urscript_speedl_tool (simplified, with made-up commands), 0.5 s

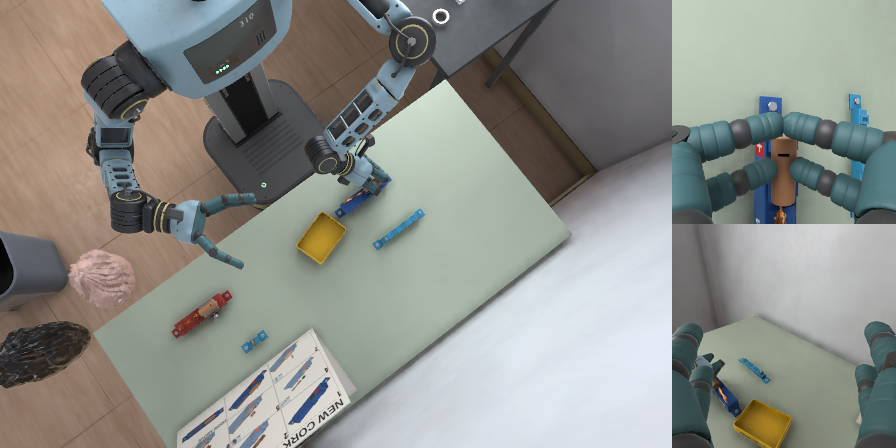R -186 891 109, 98 8 -16, -16 -4 -99, 112, tips 19 -66 131, 19 66 131, -19 66 131, -19 -66 131. L 111 1176 285, 65 75 -6, 52 -50 -70, 0, tips 19 6 109, 19 -7 109, -19 -12 110, -19 12 110. Base. Camera 1221, 0 99 14, 100 0 0

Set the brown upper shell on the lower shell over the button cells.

right: speedl(in_tool([0.000, 0.000, 0.000, 0.00, 0.00, 0.00]), a=5)
right: rq_move(0)
right: set_thumb([0.000, 0.000, 0.000])
right: set_index([0.000, 0.000, 0.000])
right: set_middle([0.000, 0.000, 0.000])
right: set_ring([0.000, 0.000, 0.000])
left: speedl(in_tool([0.000, 0.004, 0.001, 0.11, 0.00, 0.07]), a=5)
left: rq_move(254)
left: set_thumb([0.000, 0.000, 0.000])
left: set_index([0.000, 0.000, 0.000])
left: set_middle([0.000, 0.000, 0.000])
left: set_ring([0.000, 0.000, 0.000])
set_base([0.000, 0.000, 0.000])
